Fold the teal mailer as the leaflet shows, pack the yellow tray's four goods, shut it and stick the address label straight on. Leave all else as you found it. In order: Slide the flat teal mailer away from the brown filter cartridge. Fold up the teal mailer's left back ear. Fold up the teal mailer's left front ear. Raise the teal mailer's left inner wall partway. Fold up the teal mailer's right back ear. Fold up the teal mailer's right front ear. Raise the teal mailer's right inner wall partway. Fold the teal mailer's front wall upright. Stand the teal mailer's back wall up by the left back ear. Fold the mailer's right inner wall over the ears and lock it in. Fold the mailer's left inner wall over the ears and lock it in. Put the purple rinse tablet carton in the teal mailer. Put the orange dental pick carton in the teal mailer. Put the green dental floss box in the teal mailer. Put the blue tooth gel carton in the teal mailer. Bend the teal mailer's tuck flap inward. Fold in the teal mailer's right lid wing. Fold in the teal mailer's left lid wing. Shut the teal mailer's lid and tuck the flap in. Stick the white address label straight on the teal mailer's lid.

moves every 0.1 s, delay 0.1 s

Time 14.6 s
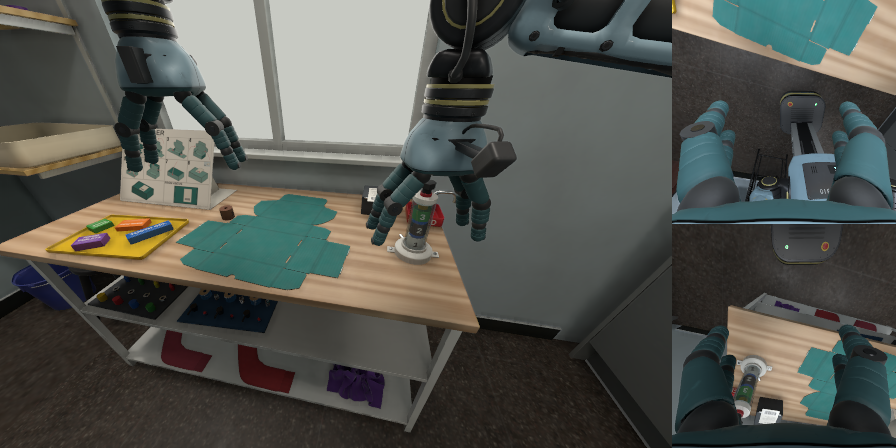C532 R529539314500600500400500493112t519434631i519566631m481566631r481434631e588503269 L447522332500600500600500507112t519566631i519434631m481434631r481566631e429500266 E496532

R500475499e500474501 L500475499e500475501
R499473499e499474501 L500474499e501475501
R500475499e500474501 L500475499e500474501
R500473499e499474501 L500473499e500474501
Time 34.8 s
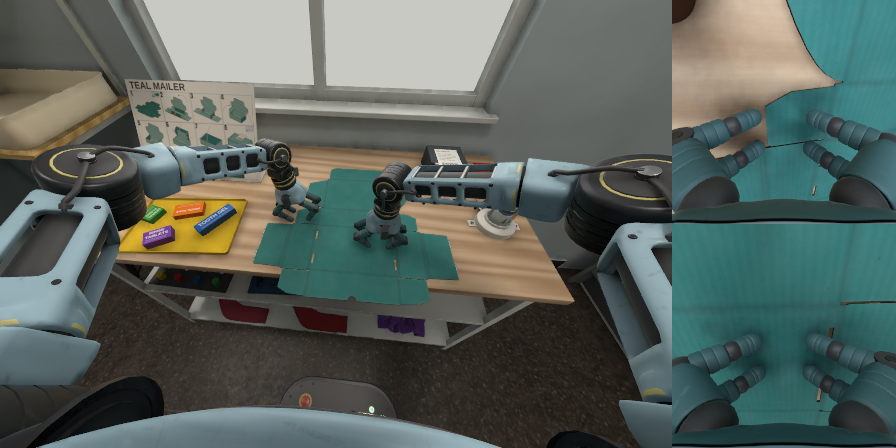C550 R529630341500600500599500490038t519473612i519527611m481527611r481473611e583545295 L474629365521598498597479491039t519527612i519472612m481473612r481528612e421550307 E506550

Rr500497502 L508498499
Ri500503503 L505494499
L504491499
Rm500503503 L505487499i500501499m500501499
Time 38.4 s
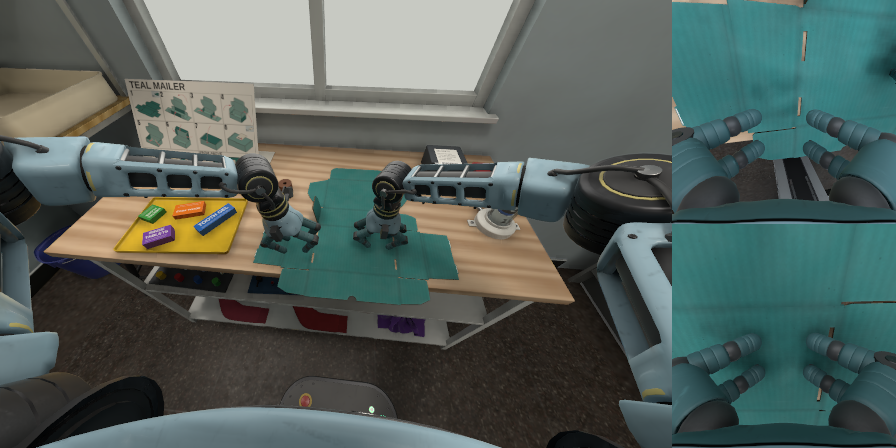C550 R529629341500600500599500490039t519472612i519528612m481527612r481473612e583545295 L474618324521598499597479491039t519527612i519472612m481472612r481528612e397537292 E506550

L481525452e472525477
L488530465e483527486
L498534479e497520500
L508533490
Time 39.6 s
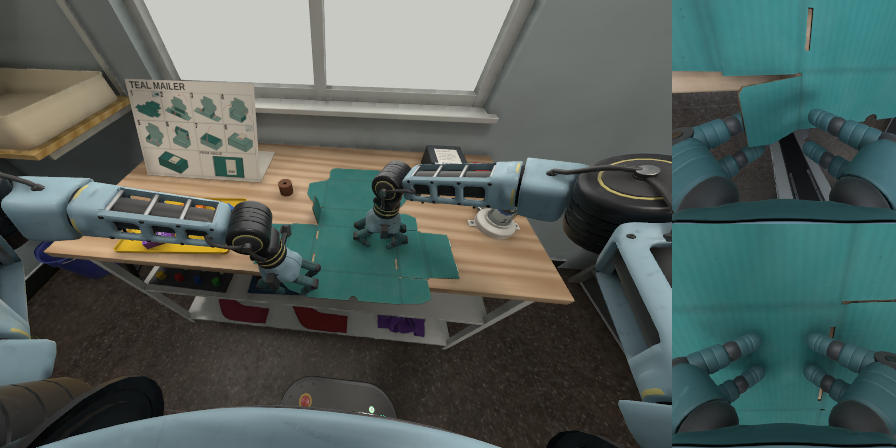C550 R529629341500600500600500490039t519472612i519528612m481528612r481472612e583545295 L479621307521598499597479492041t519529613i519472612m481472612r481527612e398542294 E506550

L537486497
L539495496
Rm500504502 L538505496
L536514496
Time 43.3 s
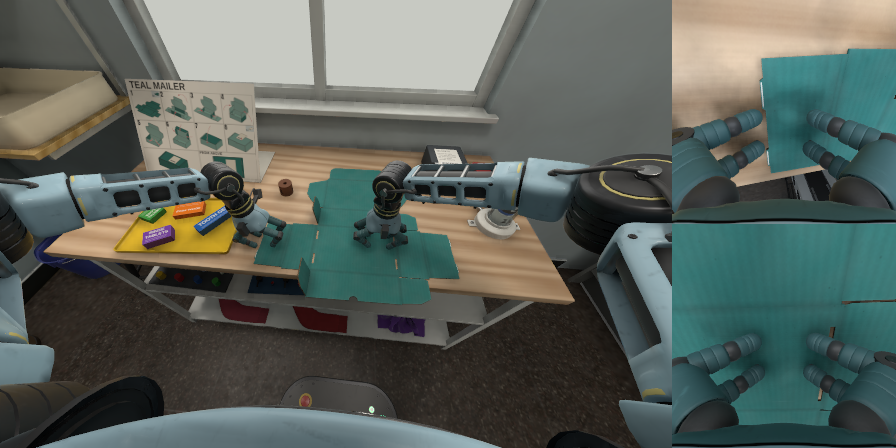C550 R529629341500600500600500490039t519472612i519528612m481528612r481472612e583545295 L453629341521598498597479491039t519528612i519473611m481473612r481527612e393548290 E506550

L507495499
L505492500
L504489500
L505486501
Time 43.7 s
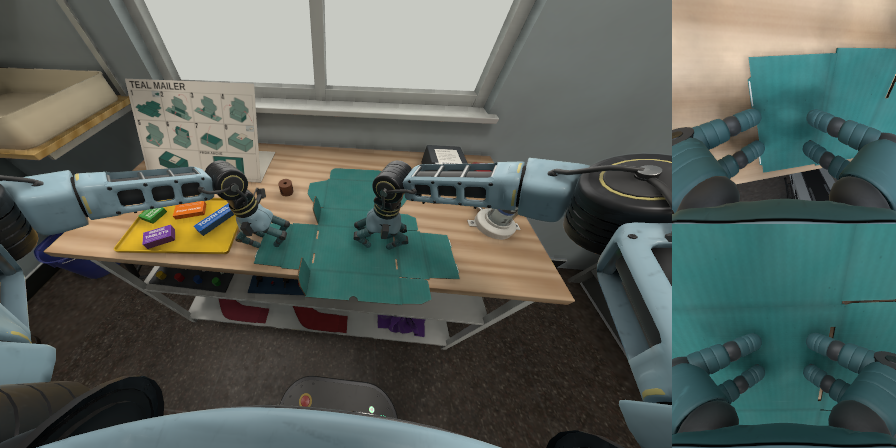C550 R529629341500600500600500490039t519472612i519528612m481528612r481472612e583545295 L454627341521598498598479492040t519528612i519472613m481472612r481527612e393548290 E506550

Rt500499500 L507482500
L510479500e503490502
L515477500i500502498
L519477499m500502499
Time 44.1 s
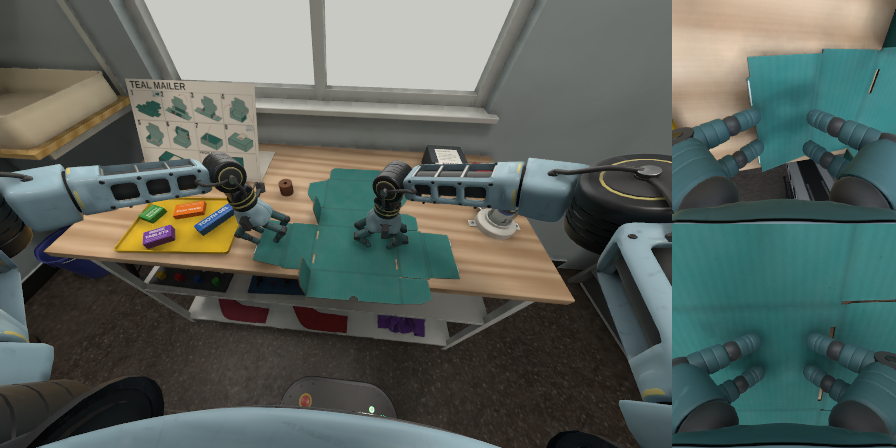C550 R529629341500600500600500490039t519473612i519528612m481528612r481472612e583545295 L456621341520598498598479492040t519528612i519471613m481471613r481527612e394545290 E506550

Rr500496501 L523478499
L514484499i500503498
L492493501i500503498m500502499
L473506503i500502498m500501499
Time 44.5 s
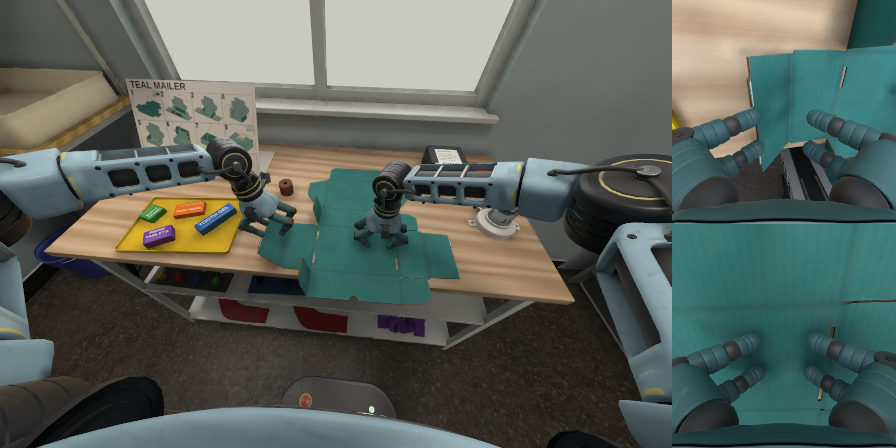C550 R529629341500600500600500490039t519473612i519528612m481528612r481472612e583545295 L461614340520598498598480492039t519528612i519472612m481473612r481527612e394543291 E506550

L467521504m500501499
Rt500498501 L475534503i500499500m500499500
L488540501i500499501
L503534499
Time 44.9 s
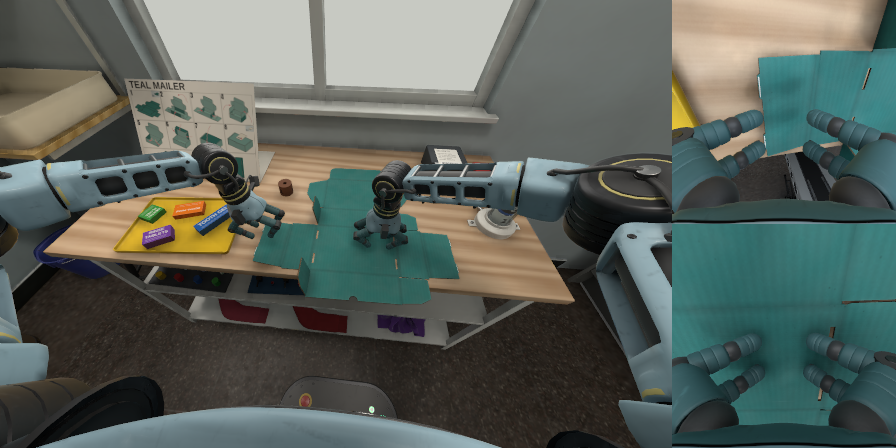C550 R529629341500600500600500490039t519473612i519528612m481528612r481472612e583545295 L451621341521598498597479491038t519528612i519474611m481473611r481527612e391547288 E506550

L517520498i500499501e510504511
Rm500502502 L523502498e511497511
L520487498e508492507
L518474498500500497500e502490501
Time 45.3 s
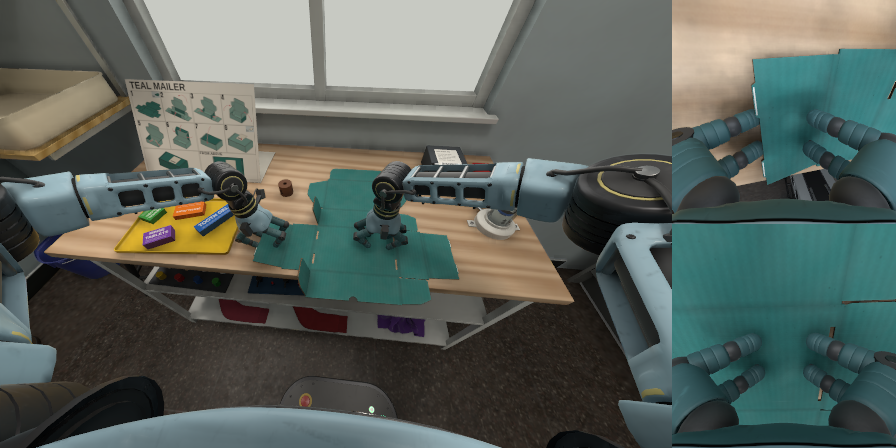C550 R529630341500600500600500490039t519473612i519528612m481528612r481472612e583545295 L456628341521598498597479491039t519528612i519473612m481473612r481527612e394547291 E506550

L519463499500500493500
L524458498499500491500
L529457497499500490500
L534460497499500490500
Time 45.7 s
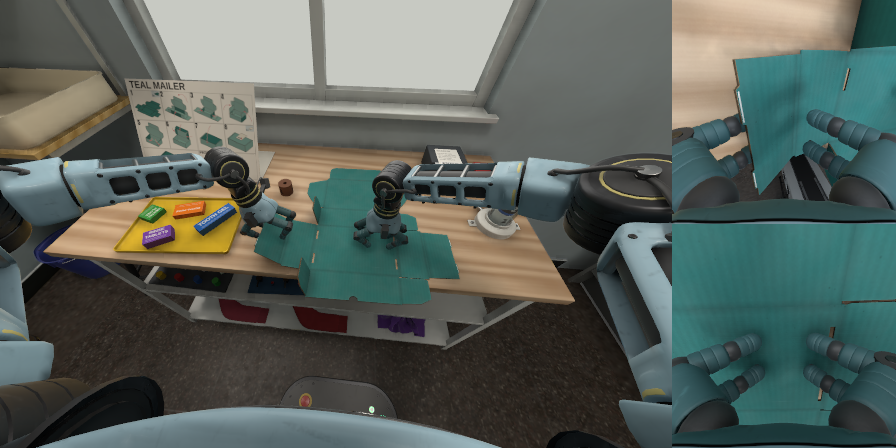C550 R529629341500600500600500490039t519473612i519528612m481528612r481472612e583545295 L463615340528596498596472492039t519528612i519472612m481473612r481527612e394544291 E506550

L538464497499500490500
Rr500497502 L542470496499500491500
L546476496499500491500
L549483495499500493500
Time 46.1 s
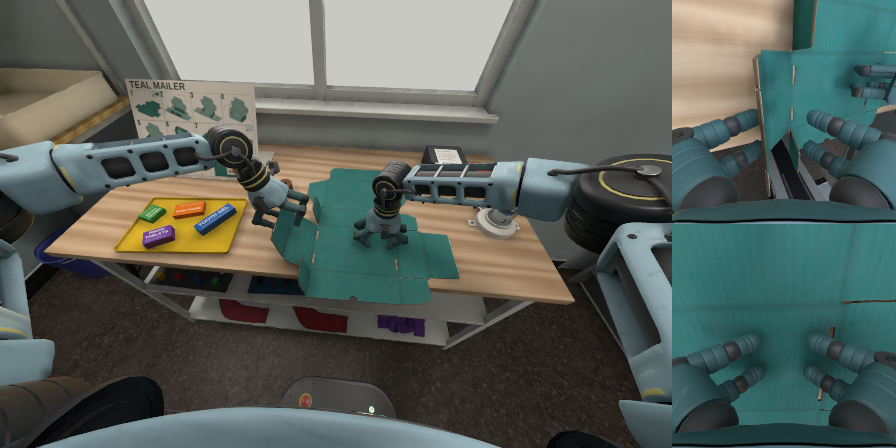C550 R529629341500600500600500490039t519473612i519528612m481528612r481472612e583545295 L476603339538592497592461492039t519528612i519472612m481473612r481527612e397541293 E506550

L552490495499500495500m500499501e526494519
L534496497500500500500e523491515
L501499500501500507500
L473494503501500513500
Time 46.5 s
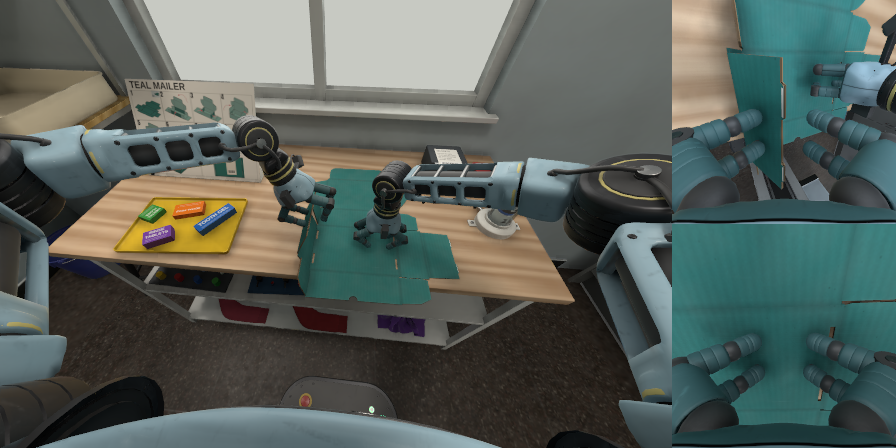C550 R529629341500600500600500490039t519472612i519527612m481528612r481472612e583545295 L490599338542591497591458492039t519528612i519473612m481472612r481527612e404538298 E506550

L463484503501500517500
L474475503502500519500
L494470501502500521500
R503508499 L517478501502500520500
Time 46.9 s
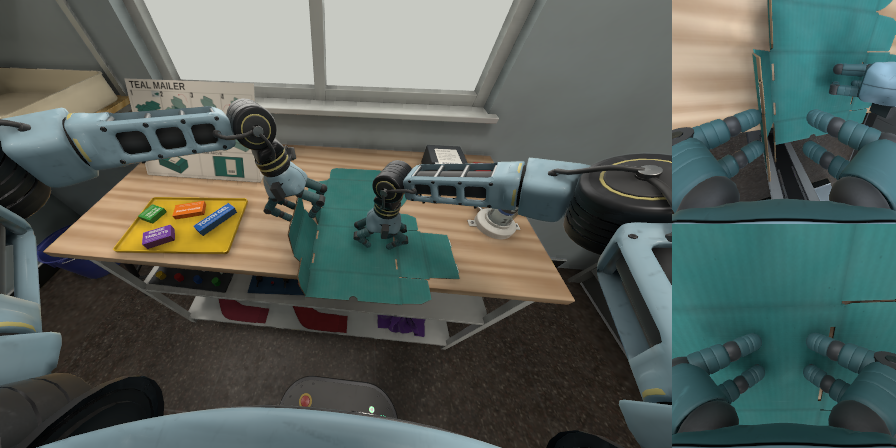C550 R529629341500600500600500490039t519472612i519527612m481528612r481472612e583545295 L480593339524597499597476492039t519528612i519472612m481472612r481527612e406532297 E506550

R506505499 L536492502501500518500
R514497500 L542513508501500514500
R525487502500499500500 L537533516501500509500
R534480508500499503500t500499500i500501501m500502501 L527548519501500505500
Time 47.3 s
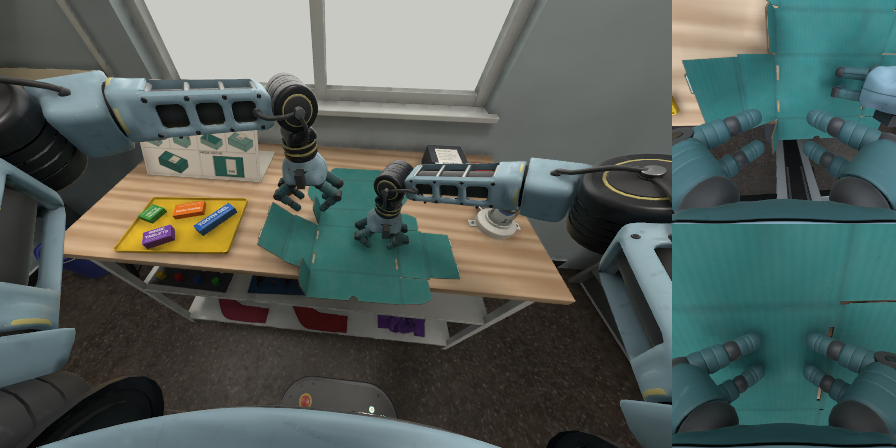C551 R531628341500600500600500490040t519472613i519528612m481528613r481471613e586544293 L490592340503600499600497491039t519528612i519472612m481472612r481527612e424529304 E506550

R539479518501499507500t500500499i500499499m500500499r500501499 L515556514e528522513
R542486527501500511500t500501499m500499498 L506561507501500501500e519525510
R546493535502500513500r500502498 L502564503
R542497533502500513500m500499499 L500560501
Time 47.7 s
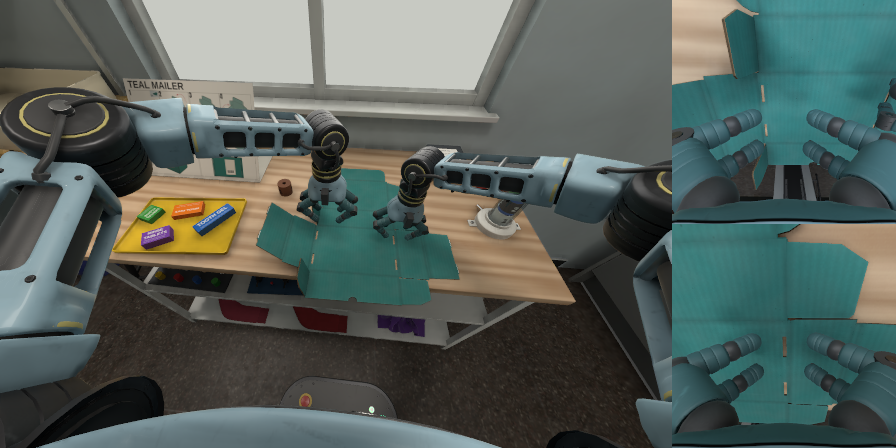C551 R544623347491600500599509491039t519472612i519528612m481528612r481471613e594545289 L495611345499600499600501491039t519528612i519472612m481472612r481527612e432538308 E506550

R532500526502500510500 L499550500
R520501515501500506500 L499537498
R510502507 L498527498
R505501502 L498518499
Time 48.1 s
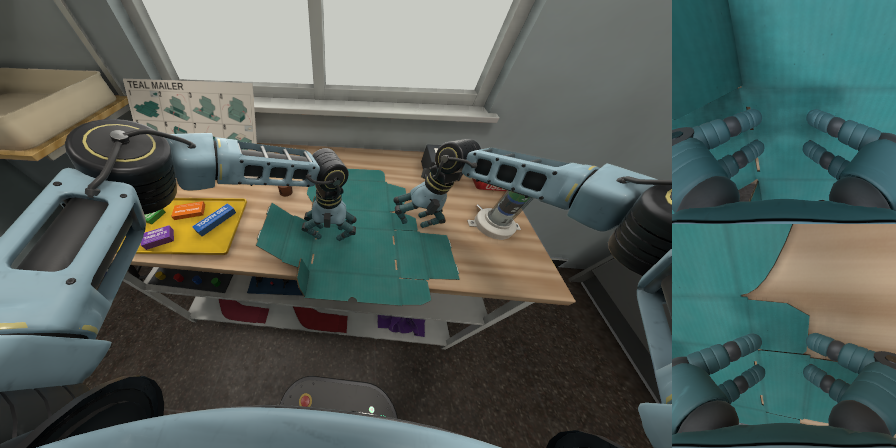C551 R554623356479598501597521491039t519473612i519527612m481528612r481473612e596549287 L495628345499600499600501491039t519528612i519472612m481472612r481527612e434545309 E506550

L499511499m500501500
hold
hold
R499501501 Lm500499501
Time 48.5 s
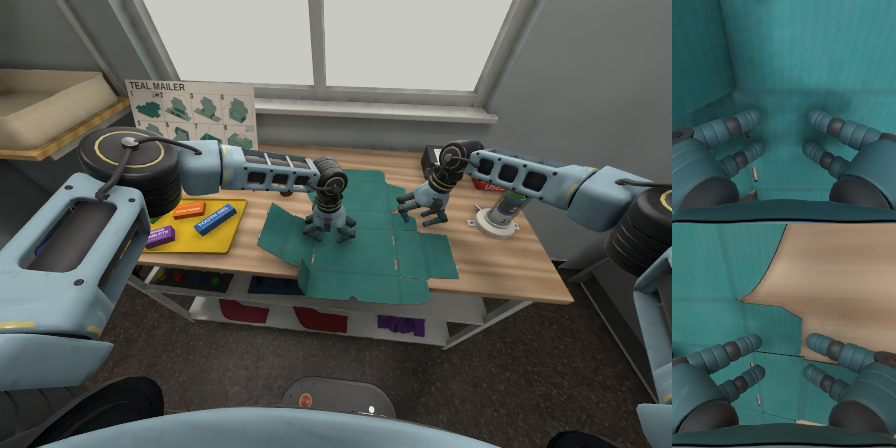C550 R556623357479598502597521491039t519473612i519527612m481528612r481473612e596549289 L495630346500600500600500491038t519527611i519473611m481473611r481527611e434546310 E506550

hold
Li500499501r500501501
hold
R499501501 Lt500501501
R499501502
Lr500502502
Lm500498502
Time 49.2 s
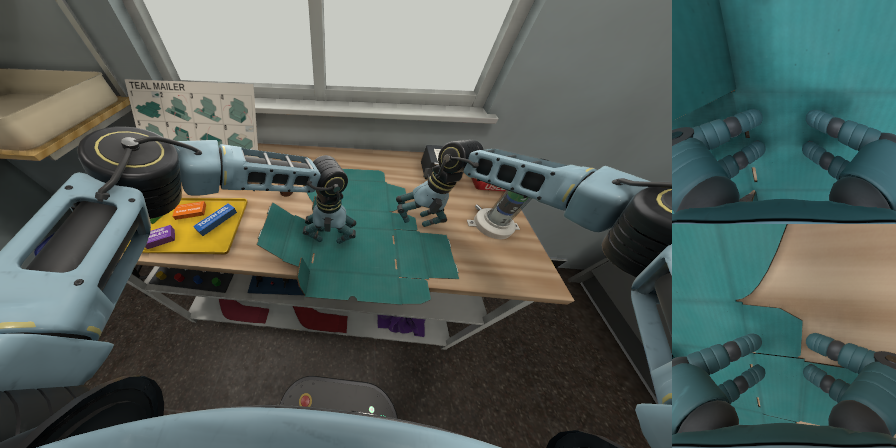C550 R555623358479598502597521491039t519473612i519527612m481528612r481473612e596550289 L495629346500600500600500491038t519527611i519473611m481473611r481527611e434546310 E506550

Li500498502
Lt500502502
hold
R500502500
R500510500 Lr500503502
R499519500500499500500 Lm500497503r500503503
R496519501
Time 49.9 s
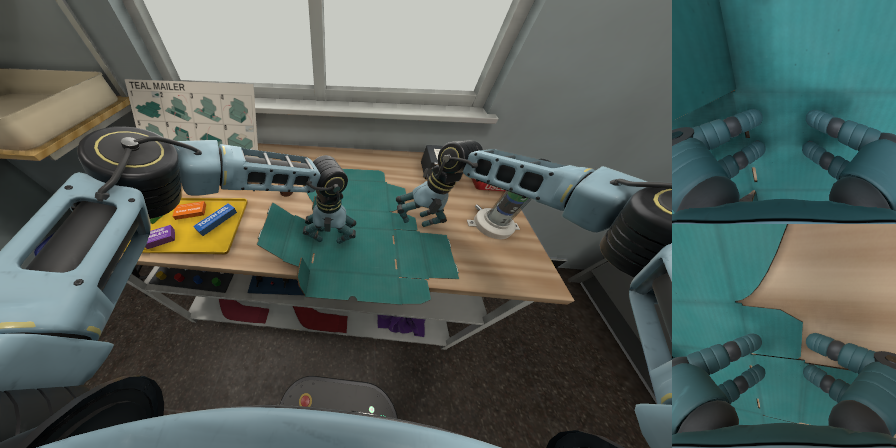C550 R555625358479598501597521491039t519473612i519527612m481528612r481473612e595551289 L495629346500600500600500491038t518527611i519473611m481473611r481527611e434546310 E506550

R493512501
R491504501 L498510499
R490501501 Lt500503502i500497502
R492498501 Lr500504503
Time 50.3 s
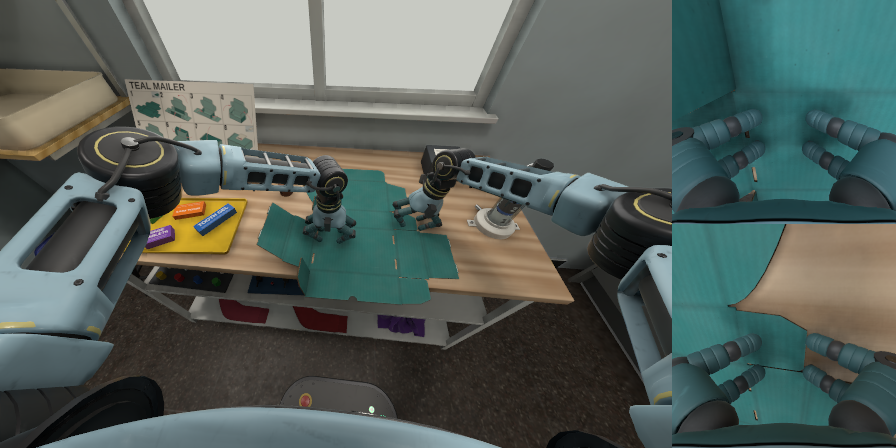C550 R553629358479598501598521492038t519473612i519527611m481527612r481473612e594552290 L495629346500600500600500491038t519527611i519473611m481473611r481527611e434546311 E506550

R493495501
R494492501 Lm500497503
R494488501
R492484501 Li500497502
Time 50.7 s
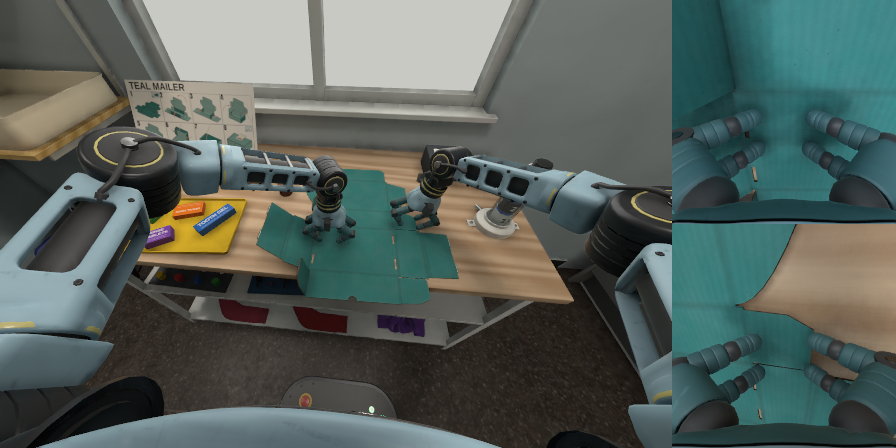C550 R552627358479598501598521492040t519473612i519529613m481529613r481473612e593551290 L495629346500600500600500491038t519527611i519473611m481473611r481527611e434546310 E506550

R489481501 Lr500505503
R485478501i500498498m500498498e494487504 Lt500504503i500497503
R480476501m500497498
R474478502m500497497 Lm500496504
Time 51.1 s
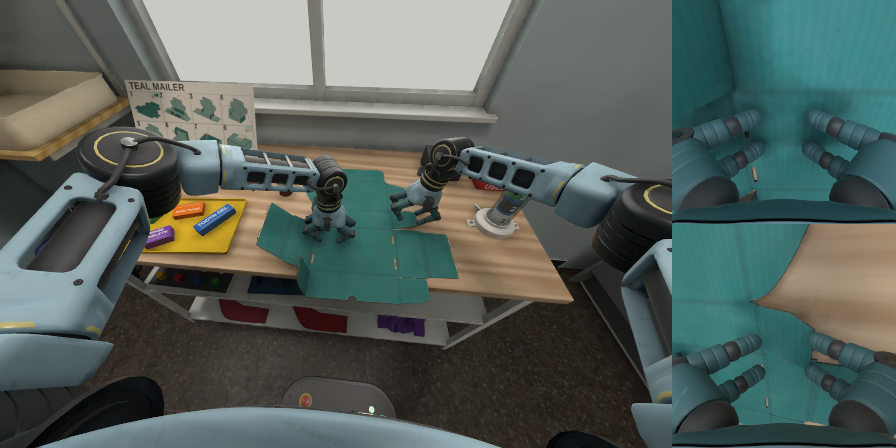C550 R550620359480598502598520492040t519473612i519529613m481529613r481473612e592547291 L495629346500600500600500491038t519527612i519473612m481473612r481527611e433546311 E506550

R469481502i500497497m500497497 Lm500496503
R465487503 Lr500506503
R464494503 Lt500505502m500496503
R464500503i500501501m500501501
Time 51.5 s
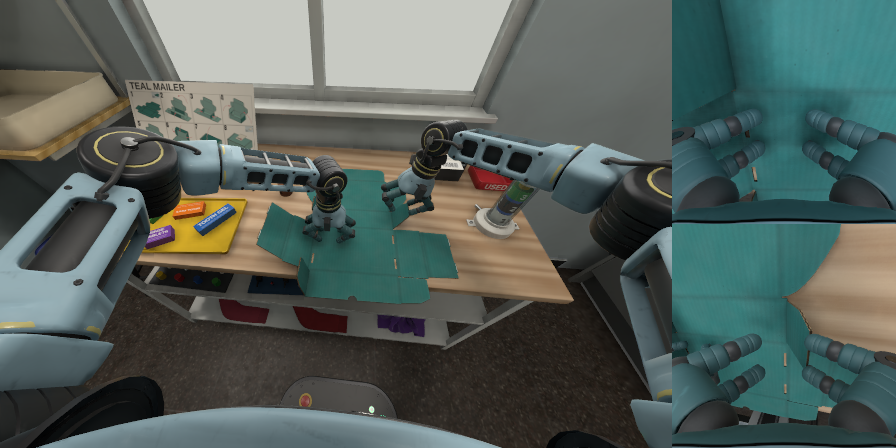C550 R541612359480598502598520492036t519473612i519525609m481525609r481473612e587544294 L495629346500600501600500491038t519527612i519473612m481473612r481527612e434546311 E506550

R465505503i500502502m500502502 Li500496502
R466510503i500503503m500503503 Lm500495503r500505503
R469515503i500504504m500504504
R472520502i500505504m500505504 Li500495502m500494503
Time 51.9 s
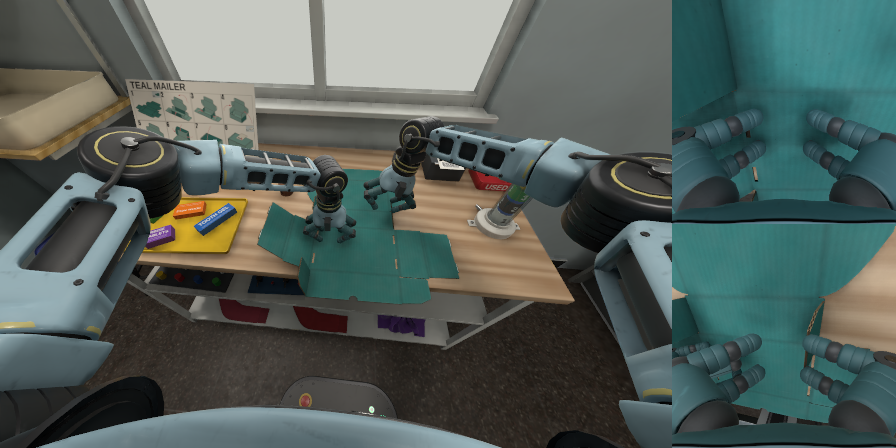C550 R529613360480598501598520492035t519473612i519524609m481524609r481473612e580546297 L496629346500600500600500491038t519528612i519474612m481474612r481528612e434546311 E506550

R476525502i500506504m500506504
R482530502i500506504m500506504
R487529502i500506504 Li500494502
R496506500m500501500 Lm500493503
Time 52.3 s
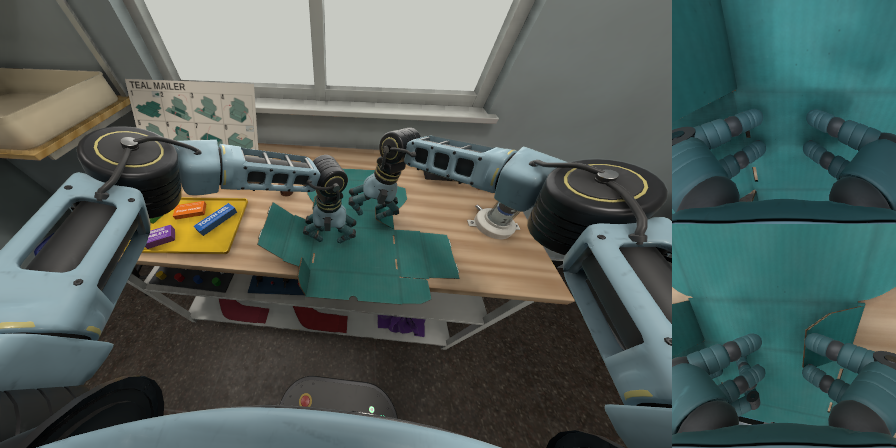C550 R522622361480598501598520492040t519473612i519528613m481529613r481473612e573551298 L496629346500600500600500491038t519528612i519473612m481474612r481528612e434546310 E506550

R506480499m500499499
R520462499
R531460497i500500499m500499499
R540468493i500498498
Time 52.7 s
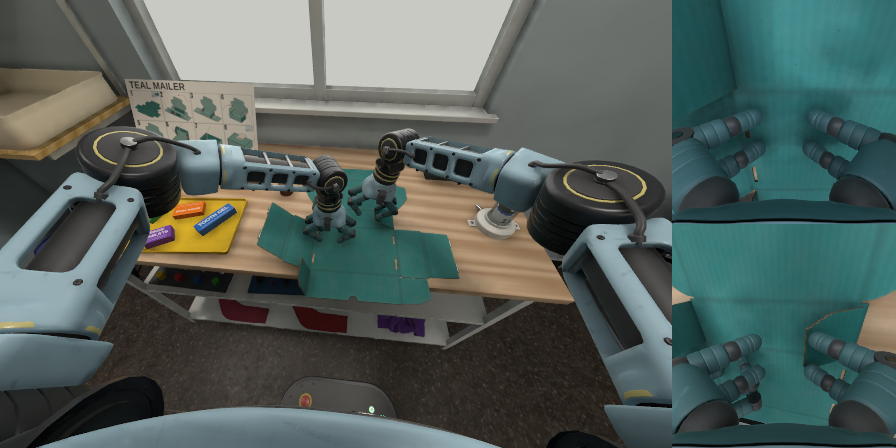C550 R524615360479598502598521492042t519473612i519530614m481528612r481473612e579546297 L496629346500600500600500491039t519528612i519473612m481473612r481527612e434546310 E506550

R544477486e539483483
R539490472i500498498e543486479 Lm500493503
R530503458i500499499e545489474 Lm500492503
R521512446
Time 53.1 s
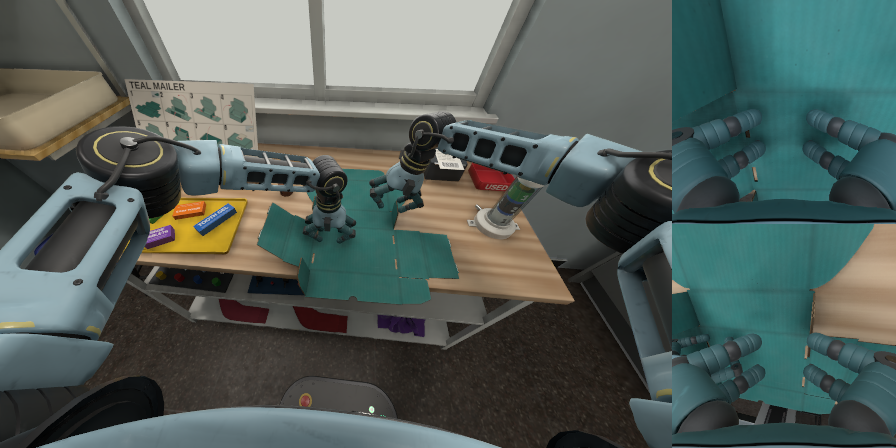C550 R538608354479598502597521492039t519473612i519528612m481528612r481473612e594541289 L495629346500600500600500491039t519528612i519473612m481473612r481527612e434546310 E506550

R516516441 Lt500504501
R514517438
R514519438 Lr500506503
R514519438
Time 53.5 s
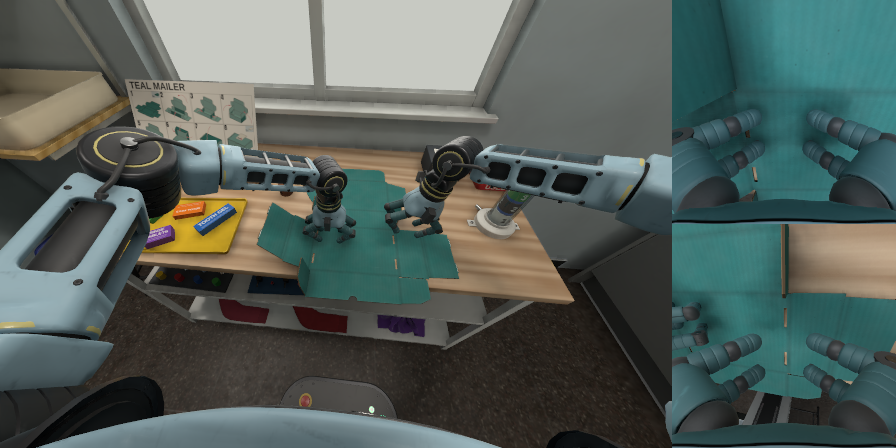C550 R544613334479598503597521492039t519473612i519528612m481528612r481473612e608540278 L495629346500600500600500491039t519528612i519473612m481473612r481527612e434546310 E506550

R514519438
R514518438e527507462 Lm500492503
R513519439e525508461 Lm500492504
R510523448
